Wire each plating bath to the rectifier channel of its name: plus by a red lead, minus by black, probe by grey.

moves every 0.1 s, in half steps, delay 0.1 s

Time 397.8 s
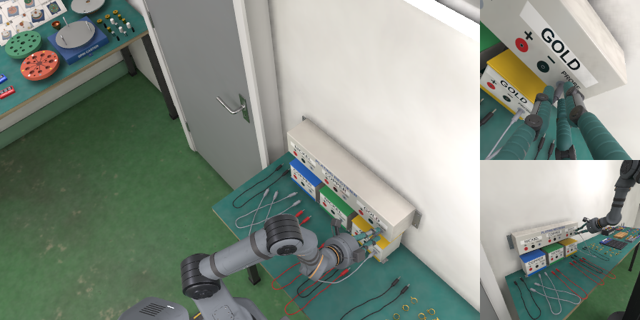C553 R555884455570547554537412528025e485793412

hold
Re492500498
Re480506494
Re470512490
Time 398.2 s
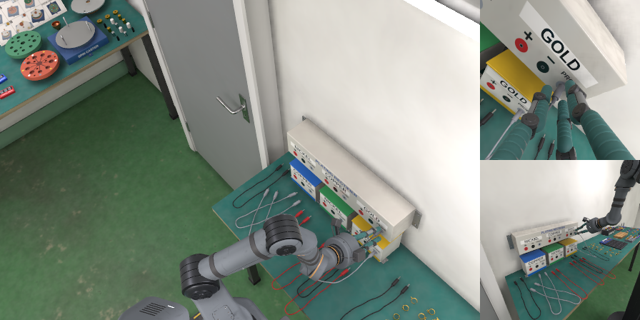C553 R556883455570547554537412528025e483794411

Re468514488
Re470512488
Re472510488
Re476512488
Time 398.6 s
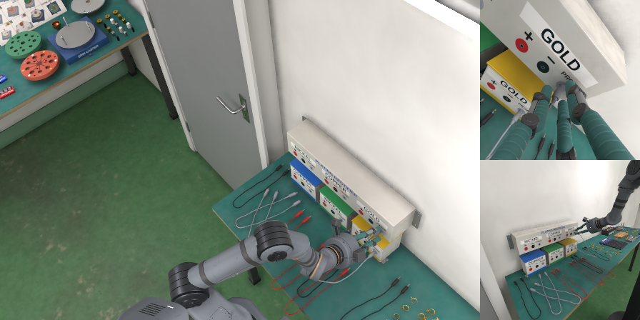C553 R555883455570547554538412528025e477797409

R496494496e474506484
R490482490e472488482
R482470486498500502500e474472484
R474464486496500504500
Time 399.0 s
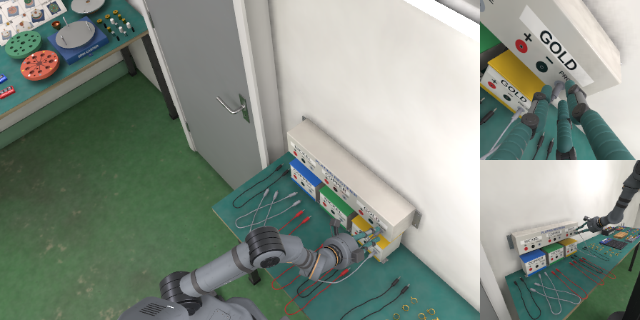C553 R553880454569547554538412528025e471795405

R464466488492500508500
R450476494486500518500
R440480503482500524500
R436482503480500526500
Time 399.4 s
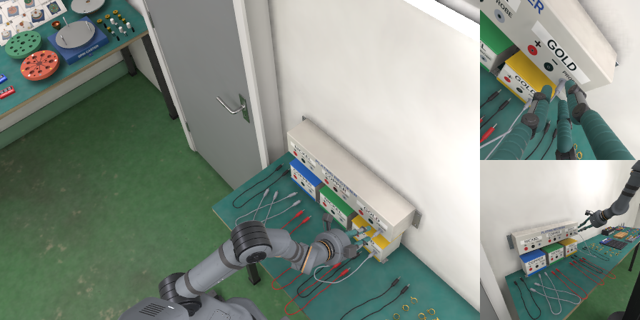C553 R543873452563560549548420536025e462782405

R434482503478500528500
R436482501478500528500
R442484503480500526500
R454490502484500522500
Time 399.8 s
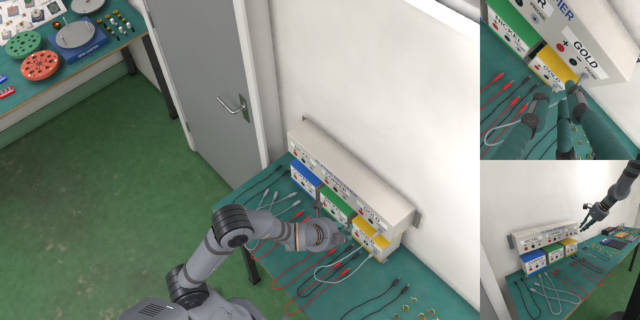C553 R528869453550578539562437547025e455767411

R464494500486500518500
R468494500490500516500
R476496500492498514500e510476500
R486498496e508488492
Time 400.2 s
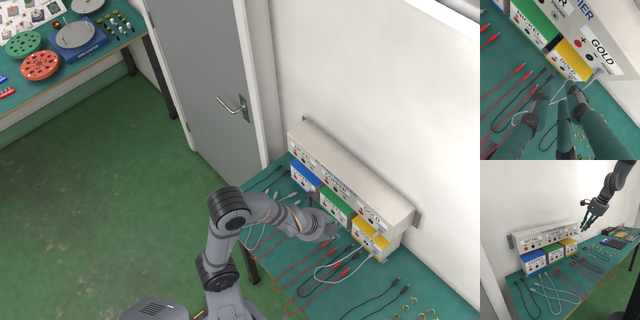C553 R522867453541586531568449552025e455759414

R494500496498500504500
hold
R498502500
hold
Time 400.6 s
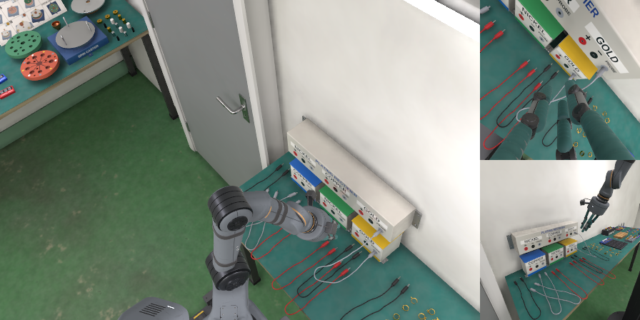C553 R521867452539587530569450552025e456759414

hold
R500502502
R500506506498502500500
R498510510496504498500
R496514514496504496500
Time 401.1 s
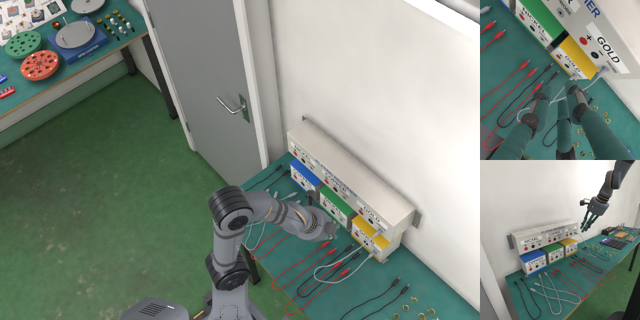C553 R521868453540587529570451552025e456759415

R496518520496504494500
R494522522494506494500
R490524526496508492500
R490526534496506488500e484522534
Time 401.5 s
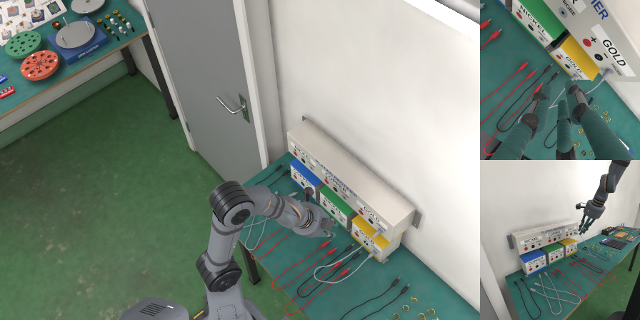C553 R519872457544587524570450551025e455763421

R484526538498506486500
R482526546500506484500
R476530548502504482500
R468530552506502480500
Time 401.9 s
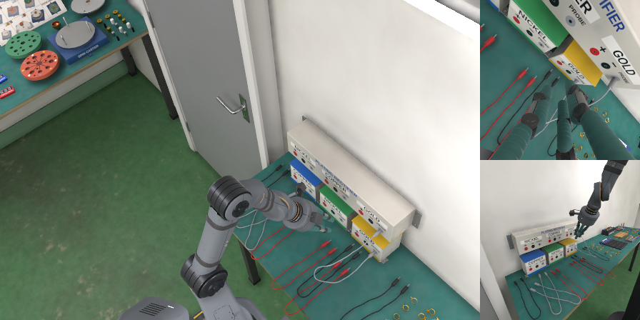C553 R516879466554582521567444549025e452770430

R462530554508502480500e456550534
R456530554512500480500
R450530554514496480500
R444528554516494482500
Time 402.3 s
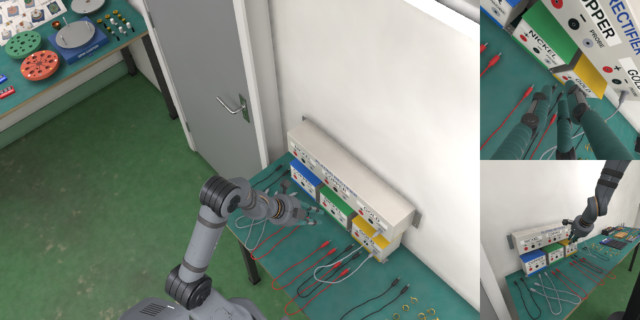C553 R507886478565571526558431544025e443782438

R438528553518492484500
R436526547520490486500
R436524539520490488500
R440520533518490490500
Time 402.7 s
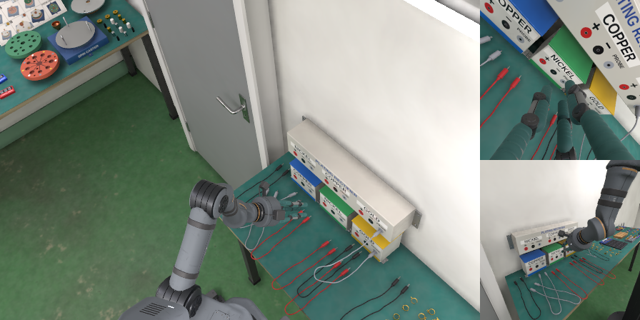C553 R496891488571560537547421538025e435791442

R444518528516490492500
R450516522514490494500
R458514516512492496500
R470510510508494498500
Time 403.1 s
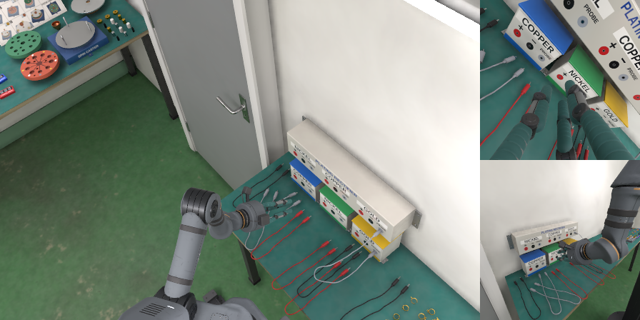C553 R482896495571549551539413530025e425803443

R482506506504496500500
R492502502502498500500e490516462
hold
hold
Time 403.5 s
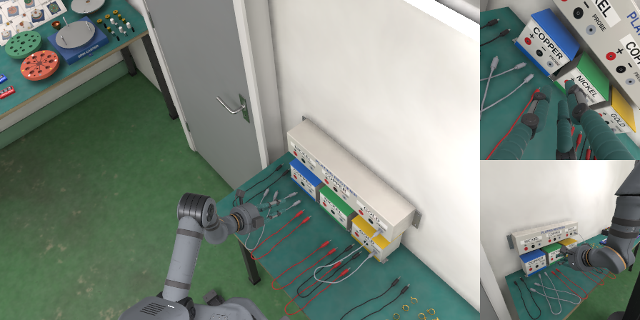C553 R478897496570547554537412528025e422806438

hold
R502504504
hold
R500504502
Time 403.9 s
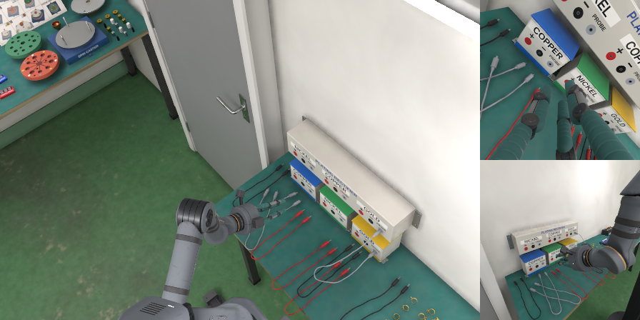C553 R479897496570547554538412528025e423806438

R502518508
R506536520498500502500
R508550538
R510562552500504500500
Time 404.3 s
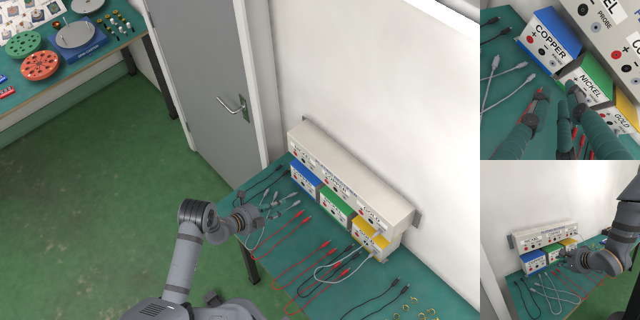C553 R479901498570548553538412529025e423810441

R511570560500508500500
R511570562500510500500
R514566552500508500500
R516558536
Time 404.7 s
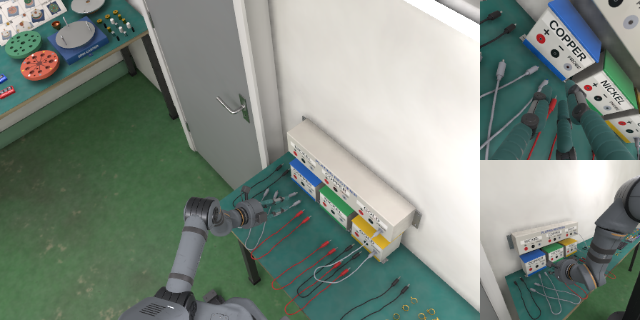C553 R482916510573547549539412527025e423826452

R514542522
R512528512
R506514506
hold
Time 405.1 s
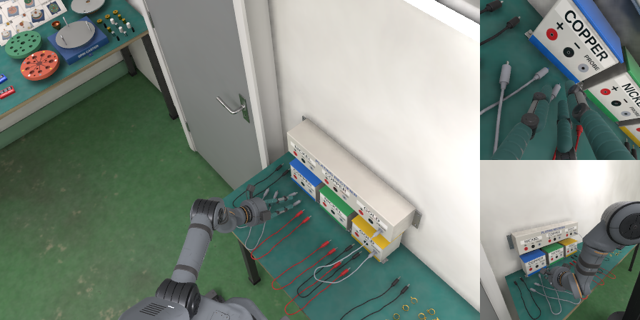C553 R485926516574547548540412526025e425837457

hold
hold
R516506504
R530512508
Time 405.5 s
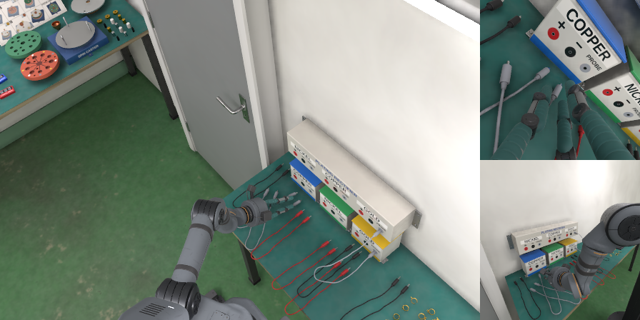C553 R485926516574548548540412526025e426837457

R528520506
R512524504502500500496
R502518502
R500508502500498500475
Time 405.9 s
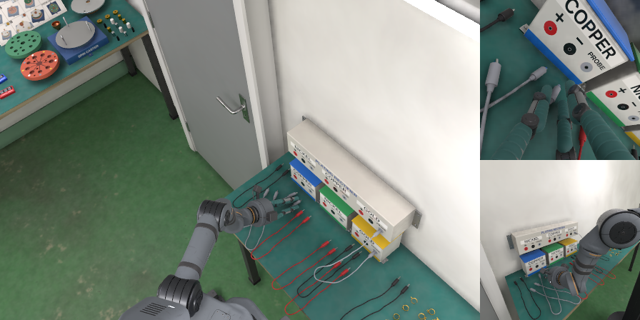C553 R490931518574547548540412525023e429843458

hold
R504502500
hold
hold
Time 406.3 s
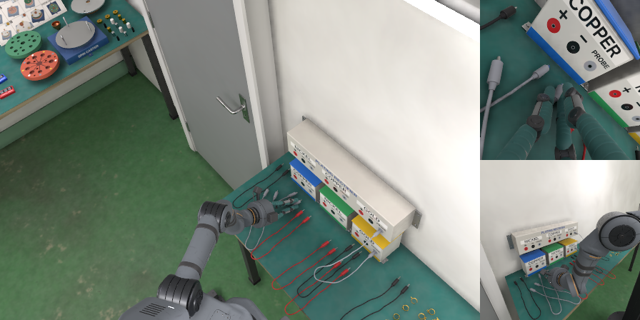C553 R491931518573547549540412526015e430843458

hold
hold
hold
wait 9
R498482498
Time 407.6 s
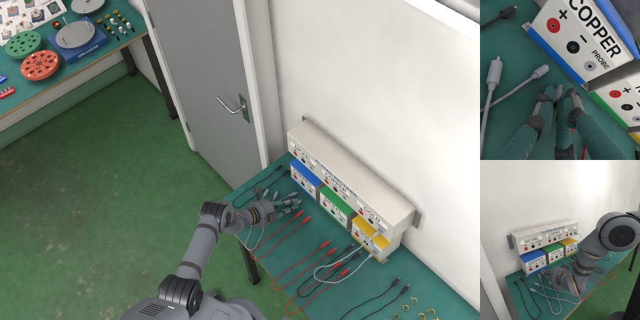C553 R491931518573547549540412526014e430843458

R496462496
R496438494500496502500
R498424494500492500500
R502410496500490500500
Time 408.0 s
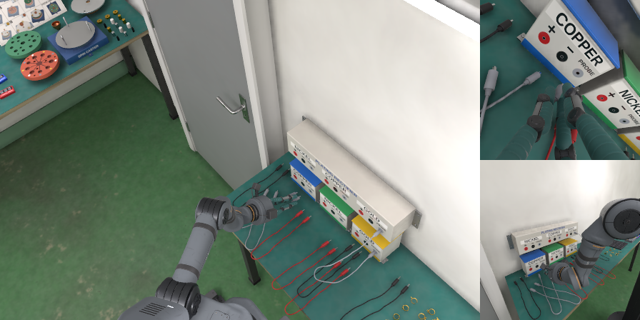C553 R490921517572548551540412527014e430835456

R508402496500490500500
R518408486
R528420470
R542436452
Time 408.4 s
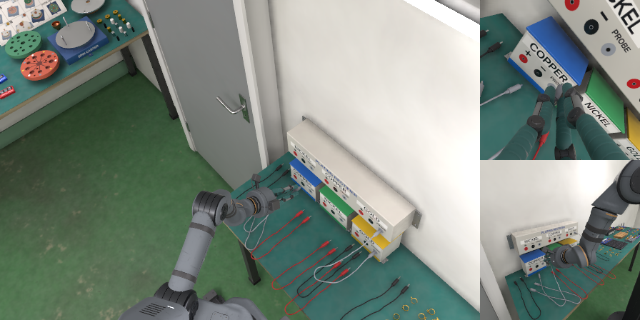C553 R493899513568548555538412529014e433811447

R553450436
R561468425
R563484421
R563506423
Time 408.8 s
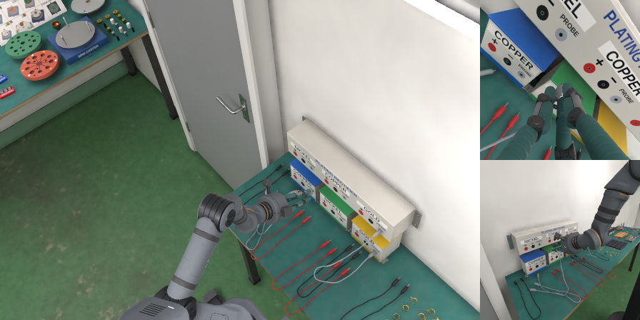C553 R506891497569548555538412529014e442802436

R559524427
R551546440
R544564452
R534580470
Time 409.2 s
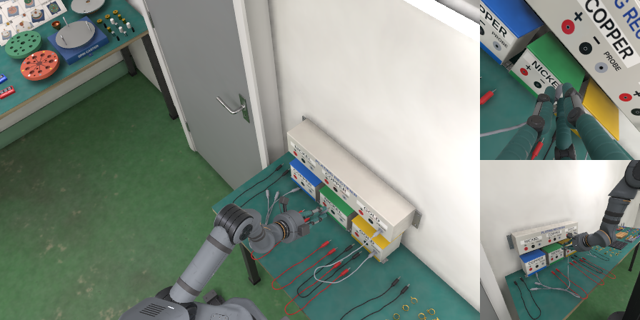C553 R517901484569548555538412529014e454809429

R524586488
R518576500
R514562508
R514540512500498500500
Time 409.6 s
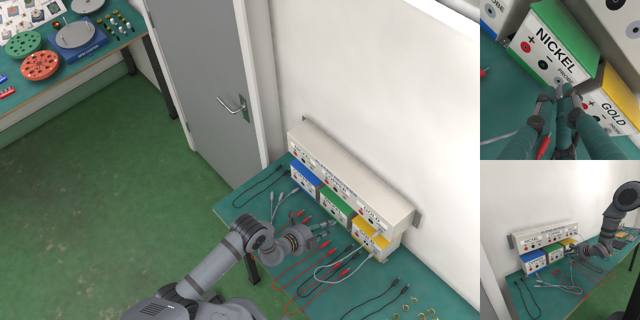C553 R522917483569548554538412529014e460825431

R514522510
R508510506
hold
hold
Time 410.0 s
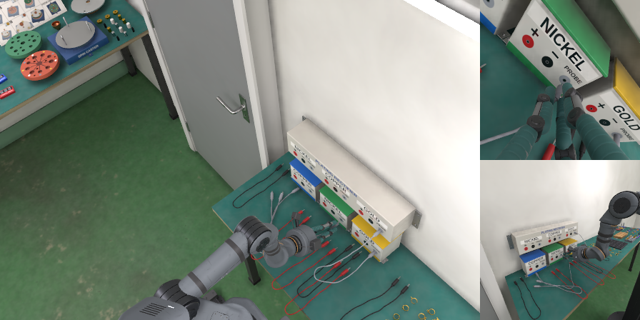C553 R524921485569548555538412529014e461829432

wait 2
R502500502
R504498504
R506498506
R508498508
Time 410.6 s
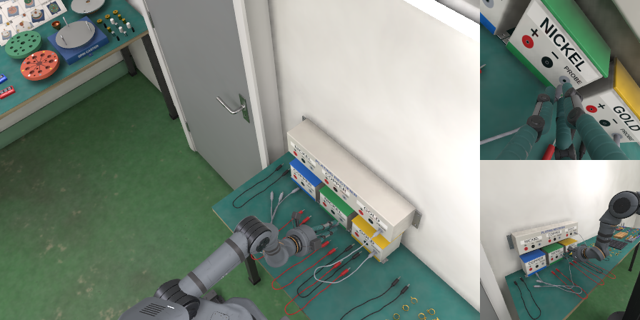C553 R524920485569548555538412529014e461829432

R510500508
R510500506
R508498506
R510498506500500498500
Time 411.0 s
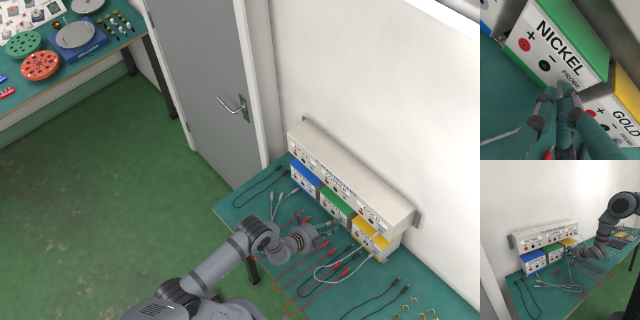C553 R526920487568548555538412529014e462829433

R512496508
R514496510502502496500
R518494512
R520494512504500496500
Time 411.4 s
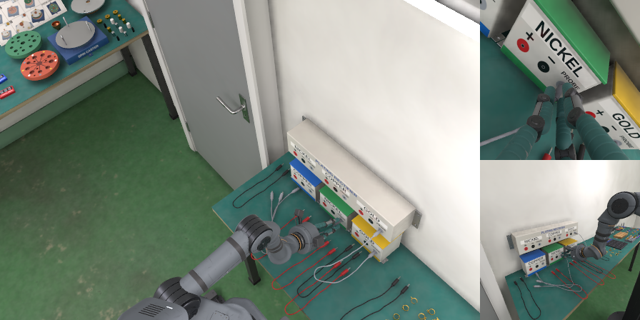C553 R527920487569547555537412529014e462830434

R520492512
R522490516504500494500
R526490518
R530488522
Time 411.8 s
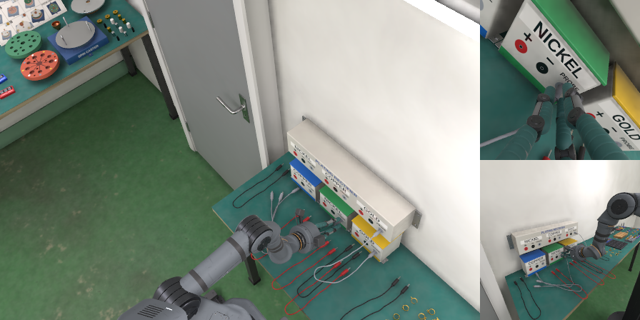C553 R528920488569547555537412529015e463830434

R504504502500500500500
hold
R504504502
hold
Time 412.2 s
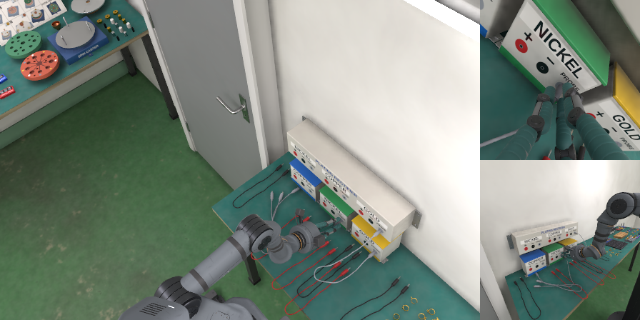C553 R528921488569547555537412529015e463830434

hold
hold
R502502500
R500502498
